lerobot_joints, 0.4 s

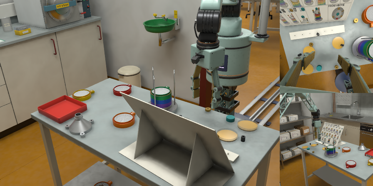R joints -21 48 88 -1 45 39, 841 305 146, -1 -2 -100, -30 -95 2, 107. Torso joints 154. Base. Camera 1877 890 756, -66 -62 -44, -66 75 -6
{"j1.pos": -21.0, "j2.pos": 47.6, "j3.pos": 87.9, "j4.pos": -1.2, "j5.pos": 45.5, "j6.pos": 39.1, "grip.pos": 61, "t1.pos": 154.2, "forward.pos": 0.0, "left.pos": 0.0, "turn_left.pos": 0.0}

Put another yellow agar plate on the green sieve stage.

{"j1.pos": -26.3, "j2.pos": 53.2, "j3.pos": 81.7, "j4.pos": 0.1, "j5.pos": 45.0, "j6.pos": 52.8, "grip.pos": 59, "t1.pos": 154.2, "forward.pos": 0.0, "left.pos": 0.0, "turn_left.pos": 0.0}
